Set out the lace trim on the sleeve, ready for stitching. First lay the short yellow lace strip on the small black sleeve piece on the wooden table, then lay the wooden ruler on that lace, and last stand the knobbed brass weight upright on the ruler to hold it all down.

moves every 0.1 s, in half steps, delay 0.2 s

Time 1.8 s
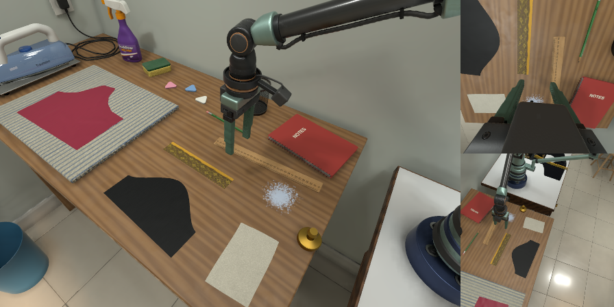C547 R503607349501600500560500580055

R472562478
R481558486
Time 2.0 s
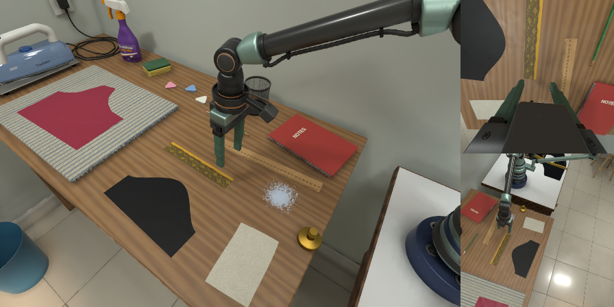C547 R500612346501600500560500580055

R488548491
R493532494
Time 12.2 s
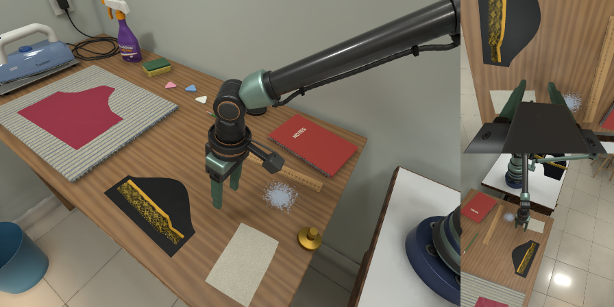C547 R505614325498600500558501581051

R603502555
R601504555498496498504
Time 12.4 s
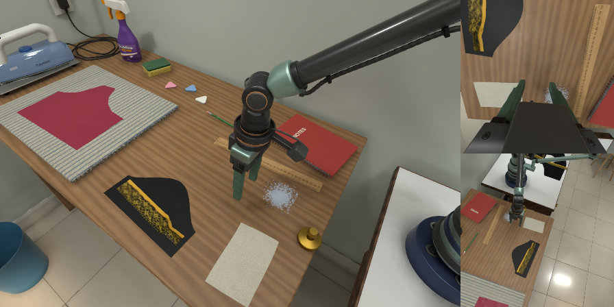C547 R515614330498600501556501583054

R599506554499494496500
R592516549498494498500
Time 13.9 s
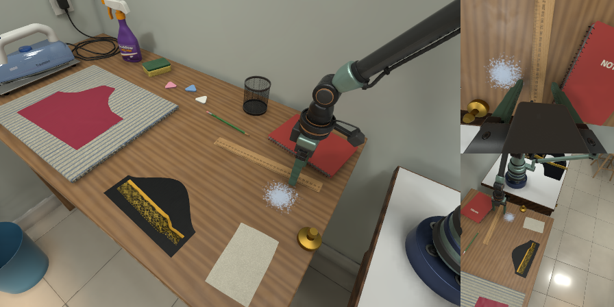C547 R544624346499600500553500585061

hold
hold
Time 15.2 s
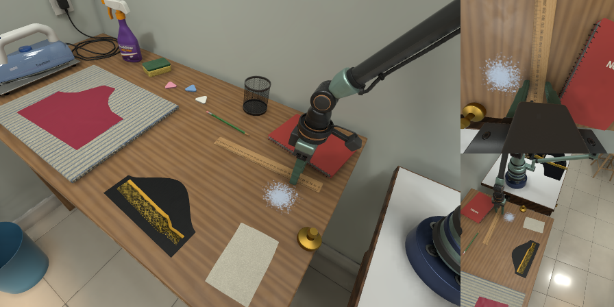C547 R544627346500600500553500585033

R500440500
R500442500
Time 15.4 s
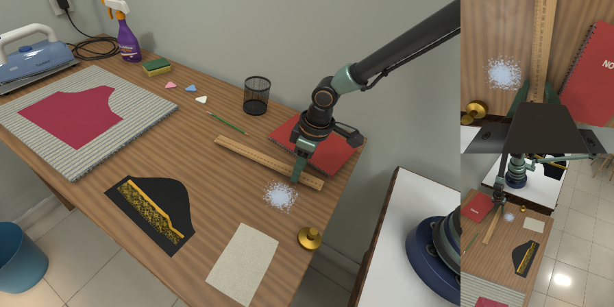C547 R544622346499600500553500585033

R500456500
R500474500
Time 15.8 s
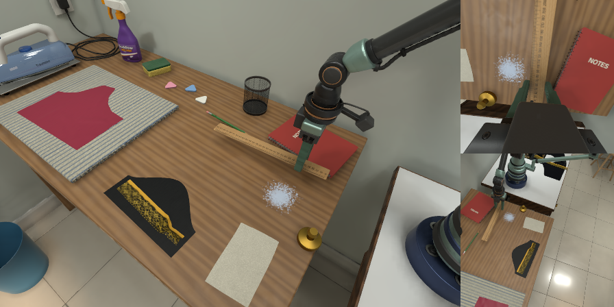C547 R544613346499600500553500585033

hold
hold
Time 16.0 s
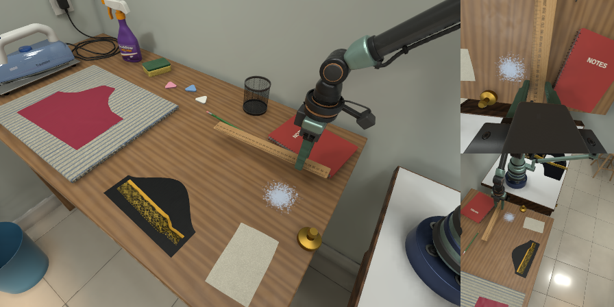C547 R544613346500600500553500585033

R476500487500502500500
R449500472500504500500
R425500457500504500500
R413500450500506500500
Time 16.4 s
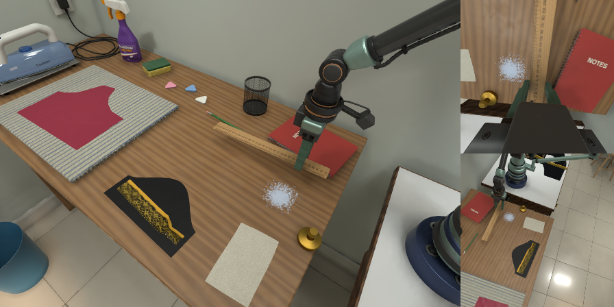C547 R541613344500600500553500585033

R407500447500506500500
R405500447500506502500
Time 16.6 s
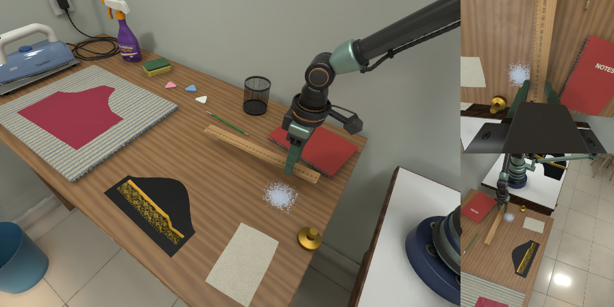C547 R535613341500600500555500584033

R403498446502506502500
R403498446500506502500
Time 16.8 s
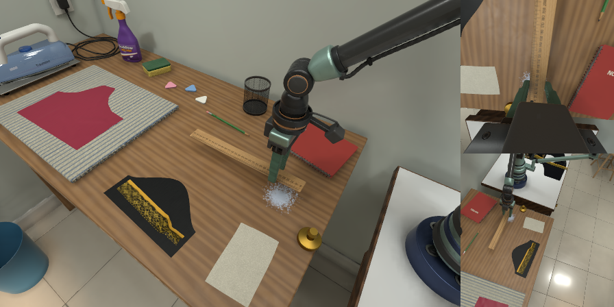C547 R523613334500600500557500582033

R405500449500506502500
R405500447500506502500
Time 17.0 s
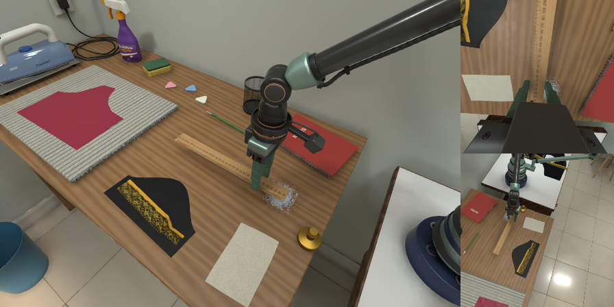C547 R513613328500600500559500581033

R405498447500508502500
R407498447500508502500
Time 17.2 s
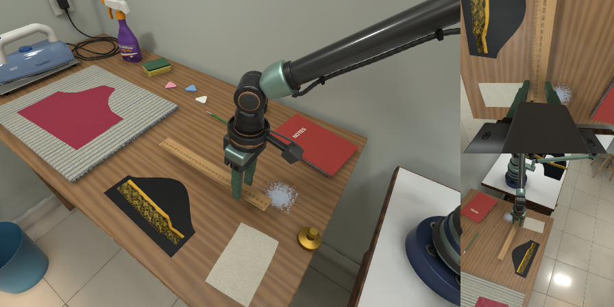C547 R506613324500600500560500580033

R410500452500506502500
R414502455500504502500
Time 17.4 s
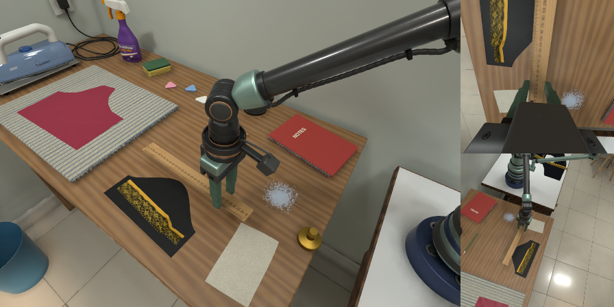C547 R493613317500600500563500578033

R427516461500504502500
R440534466500504502500
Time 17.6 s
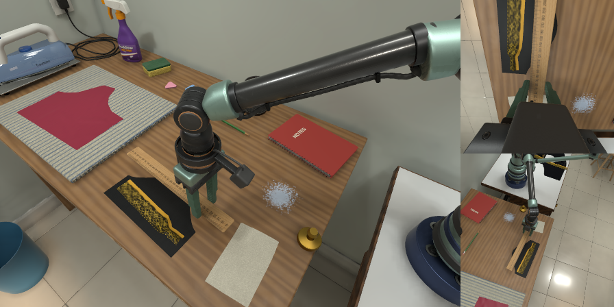C547 R484613312500600500564500577033

R460546479
R480548489
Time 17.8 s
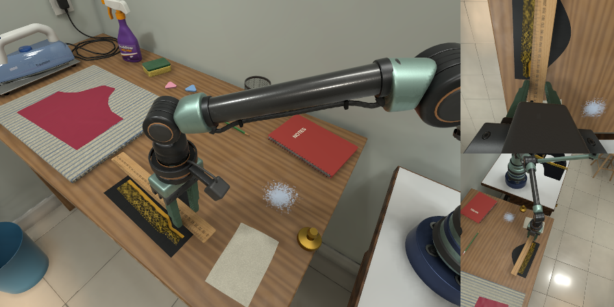C547 R477615308500600500565500576033

R490544498
R496540499
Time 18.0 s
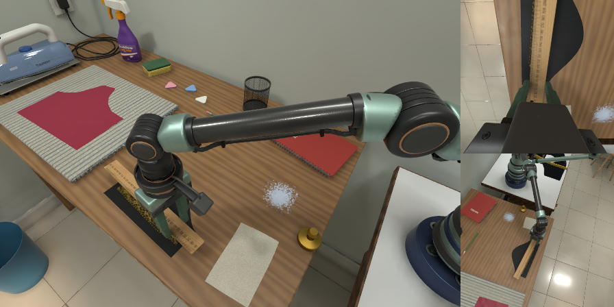C547 R474620306500600500566500575033

R498526502
R500510502
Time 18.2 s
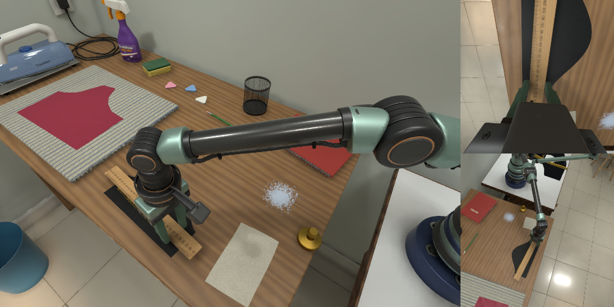C547 R473625306500600500566500575033

hold
hold
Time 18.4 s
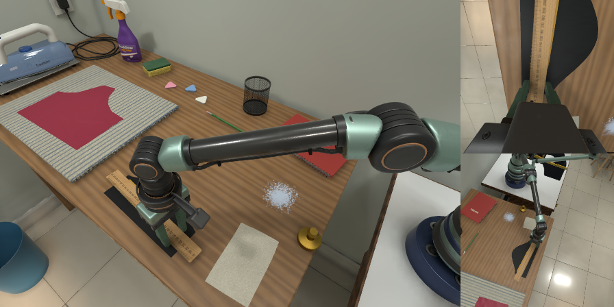C547 R473627306500600500566500575033

R500500500500500500515
hold
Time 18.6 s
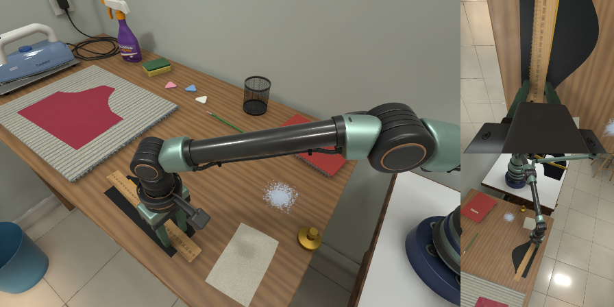C547 R473627306499600500566500575033

hold
hold
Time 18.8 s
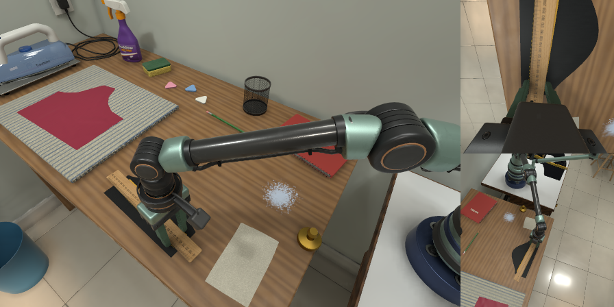C547 R473627306499600500566500575037

R500498500
R504478499
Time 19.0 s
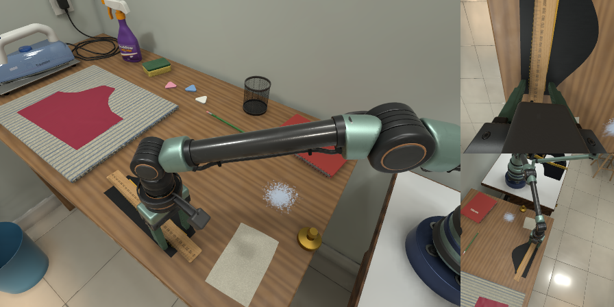C547 R473627306499600500566500575048

R512450501
R525434499500498500500
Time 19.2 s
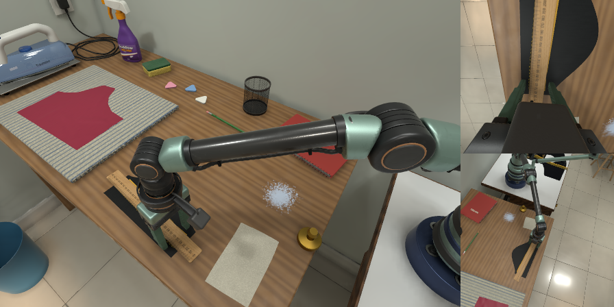C547 R473626306499600500566500575048

R541434499500494502500
R554442497501488504503
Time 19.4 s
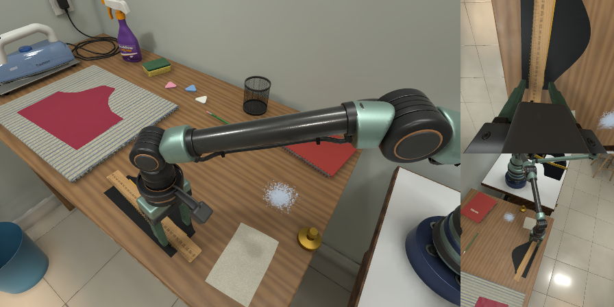C547 R475619306499600500565500576048

R566462498501484506500
R576486500501480506500
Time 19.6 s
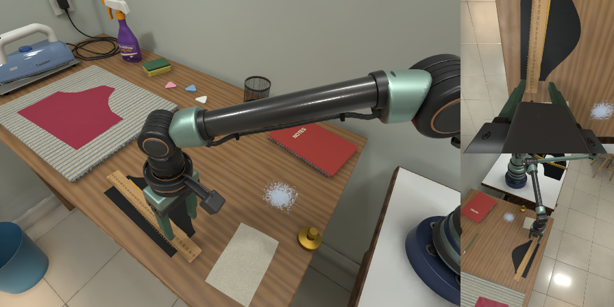C547 R481612305497600500562502578048

R586498500503476507500
R595500498503474507500
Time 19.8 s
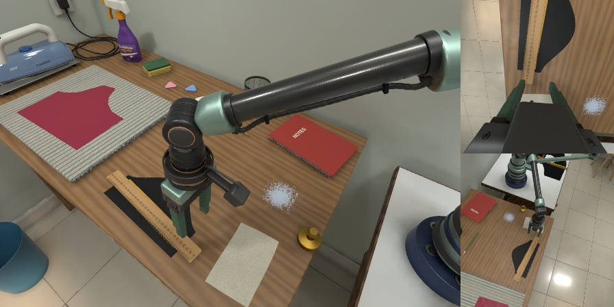C547 R486610305495600500558503581051

R601502497503472507500
R609504497505470507500
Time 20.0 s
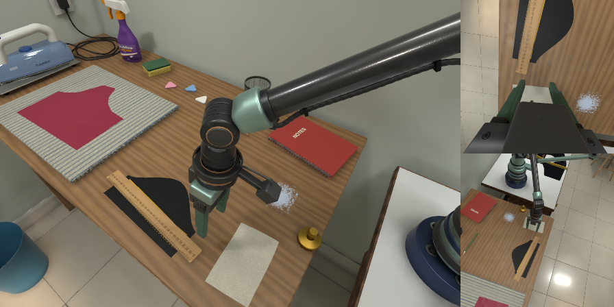C547 R498610305490600501548504587051

R613504496506468510503
R613502496506468510500
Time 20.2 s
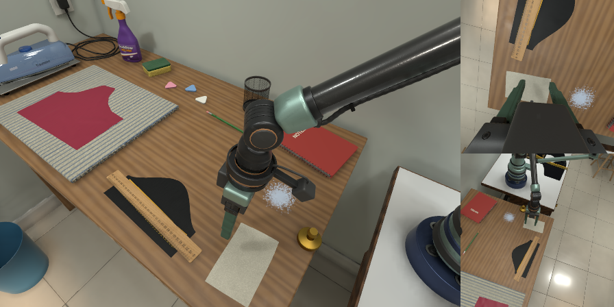C547 R509610305487599501538504592051

R613504498507470508503
R609508499507472508500
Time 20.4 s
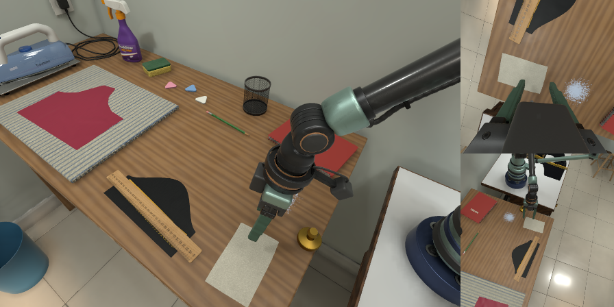C547 R520610305482598501527504596054

R597514499507476506500
R574524498503484503500
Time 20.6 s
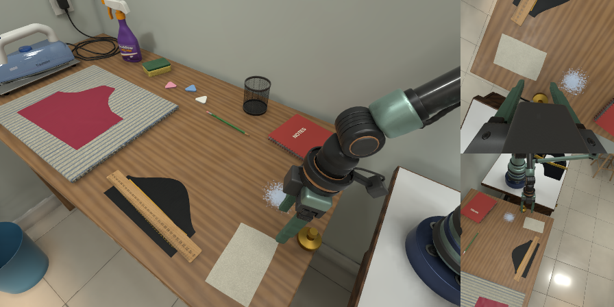C547 R532610305478598502517502598055

R549528499502492498500
R524518501500498498500
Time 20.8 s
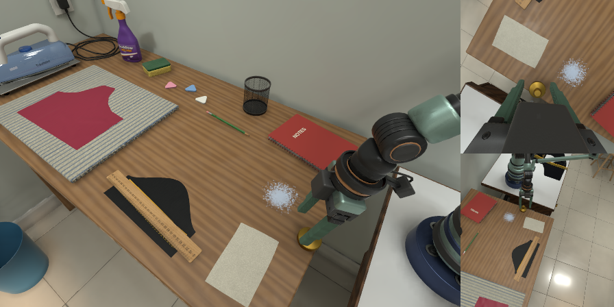C547 R538612304476597502512501599055

hold
R500500500
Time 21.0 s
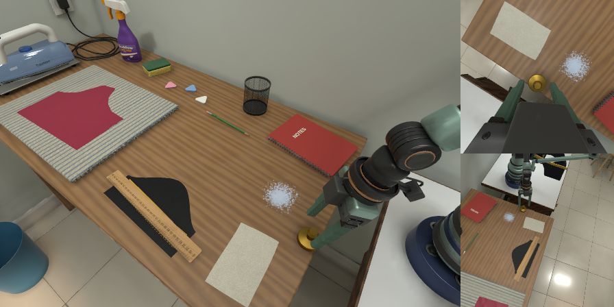C547 R543615304477597502509500600055

hold
R500504500
R500516500
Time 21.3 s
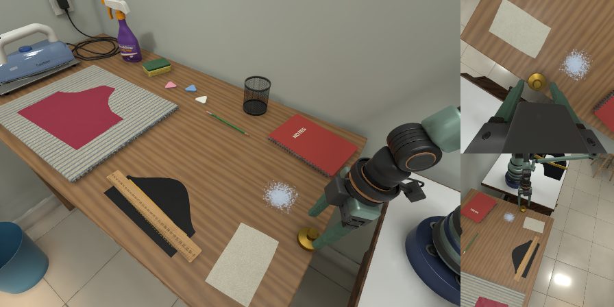C547 R543615304477597502510500600055

R500530500
R500534500
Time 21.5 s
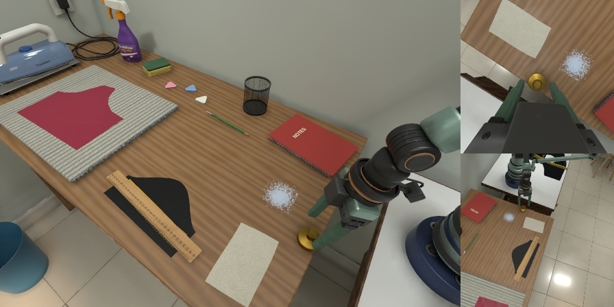C547 R543616304477597502510500600055

R500530500
R500518500
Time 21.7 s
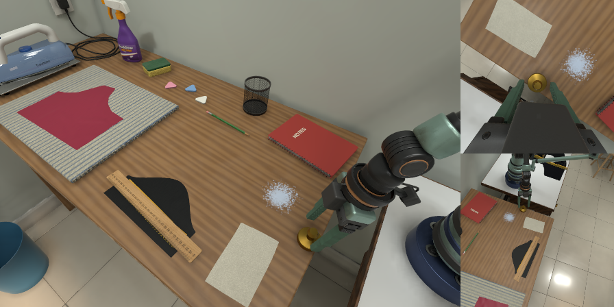C547 R543620304477597502510500600055

hold
hold
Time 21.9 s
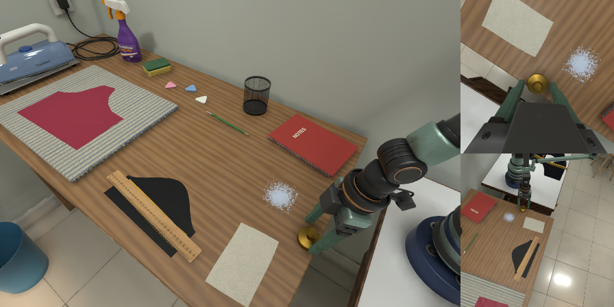C547 R543622304477597502510500600055

R500498500500500500460
R500500500500500500460
R500500500500500500460
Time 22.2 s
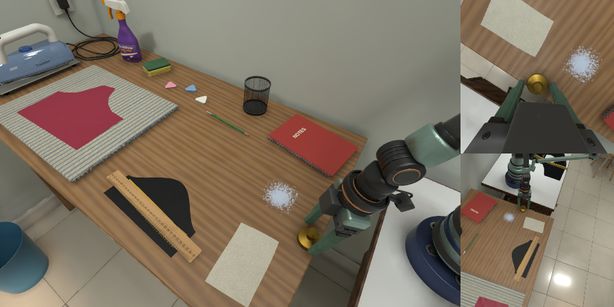C547 R543622304477597502510500600055

R500500500500500500460
R500500500500500500479
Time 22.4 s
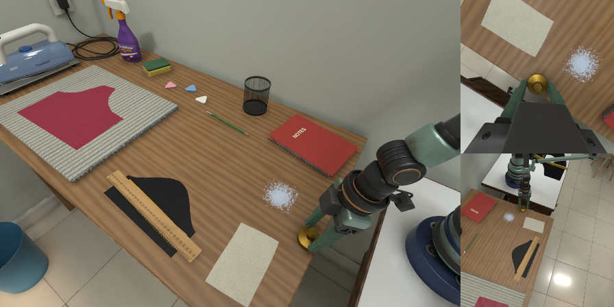C547 R543622304477597502510500600021

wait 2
R494488501
R487470501
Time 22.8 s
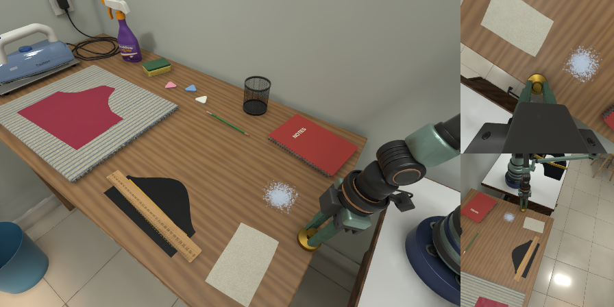C547 R543622304477597502510500600021

R483460502
R485460503
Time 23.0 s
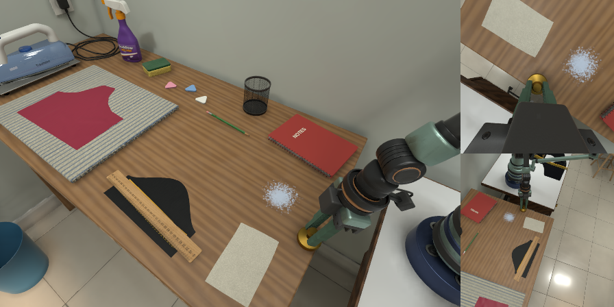C547 R542621304477597502510500600021

R489472502
hold
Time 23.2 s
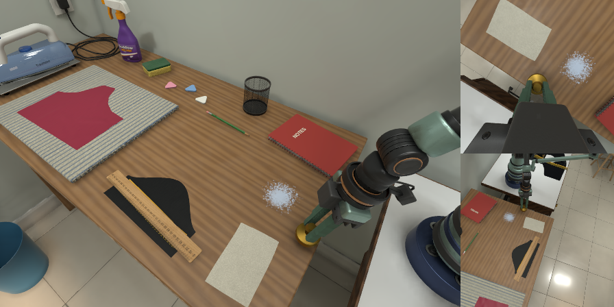C547 R540616305477597502510500600021

hold
R496500501
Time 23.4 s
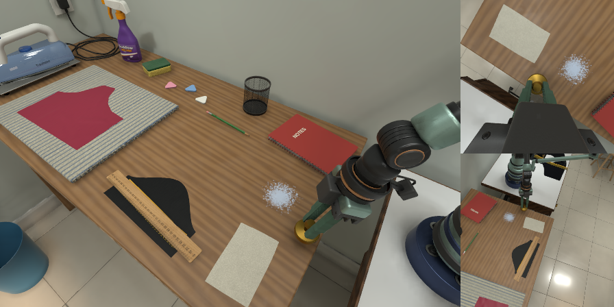C547 R539614305477597502510500600021

R474500505
R447498507
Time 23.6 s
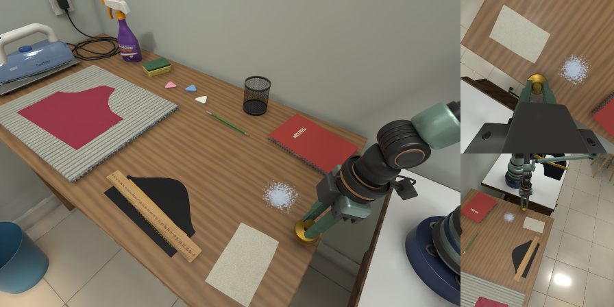C547 R539614305477597502510500600021

R424498512
R405498514
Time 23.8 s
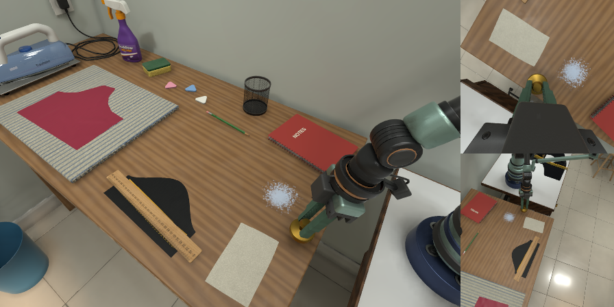C547 R536614305477597502510500600021

R397498514
R397496514500502502500
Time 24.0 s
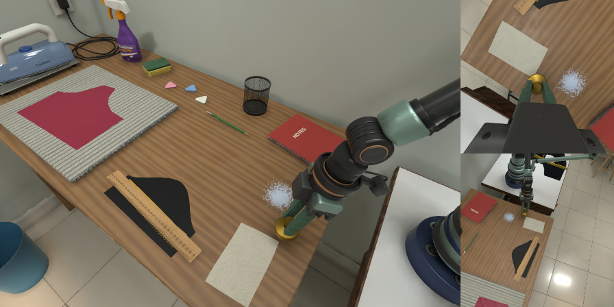C547 R524614307478597502510500600021

R399496515
R397498514
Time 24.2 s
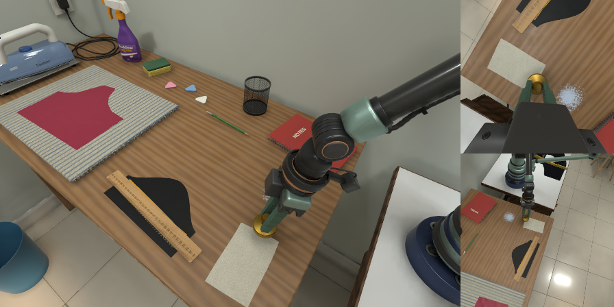C547 R513614308478597502510500599021

R397498514
R396496516
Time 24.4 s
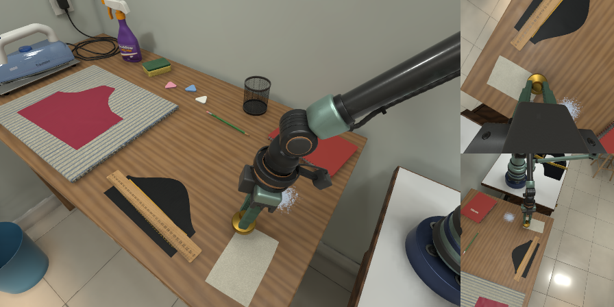C547 R503614310478597502511500599021

R396496516
R397498514500502502500
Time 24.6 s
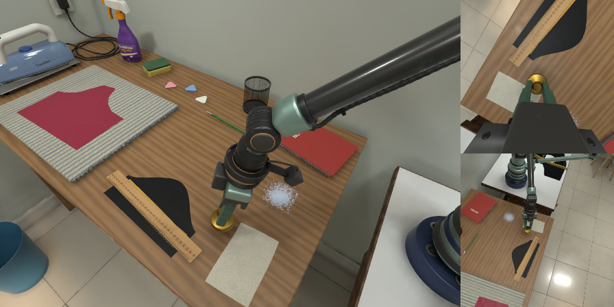C547 R495614311478597502511500599021

R403498514
R407496512
